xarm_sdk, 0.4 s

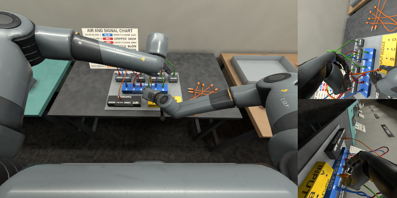R 535 -14 126, 70 -17 -70, 29 96 6, 21, tips 16 28 123, 25 67 125, 6 65 124, -14 65 121. L 575 -3 285, 9 46 -88, -84 51 18, 0, tips 18 -38 108, 24 -52 109, 6 -45 63, -14 -43 56. Base. Head 0 57. Camera 120 0 714, 54 0 -84, 0 -100 0
right.set_servo_cartesian([535.2, -13.5, 125.8, 175.2, 45.7, 159.8])
right.set_gripper_position(189)
right.move_thumb(16.3, 28.1, 123.4)
right.move_index(25.3, 66.8, 124.8)
right.move_middle(5.6, 65.0, 124.0)
right.move_ring(-14.2, 65.4, 120.9)
left.set_servo_cartesian([574.9, -3.1, 284.6, 168.7, 25.8, -125.9])
left.set_gripper_position(0)
left.move_thumb(17.7, -38.1, 107.8)
left.move_index(24.4, -52.0, 109.0)
left.move_middle(5.6, -45.0, 63.0)
left.move_ring(-13.5, -42.6, 56.2)
base.move(0.0, 0.0, 0.0)
head.move(0.0, 57.3)

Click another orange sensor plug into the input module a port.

right.set_servo_cartesian([532.4, -12.5, 127.6, 175.2, 45.7, 159.7])
right.move_thumb(15.9, 28.5, 123.5)
right.move_index(25.5, 66.0, 124.7)
right.move_middle(5.6, 64.3, 124.0)
right.move_ring(-14.4, 65.5, 120.9)
left.set_servo_cartesian([574.9, -3.1, 284.6, 168.6, 25.8, -125.9])
left.set_gripper_position(5)
left.move_thumb(17.7, -44.3, 105.0)
left.move_index(23.6, -47.0, 105.8)
left.move_middle(5.6, -45.1, 62.9)
left.move_ring(-13.4, -42.6, 56.2)
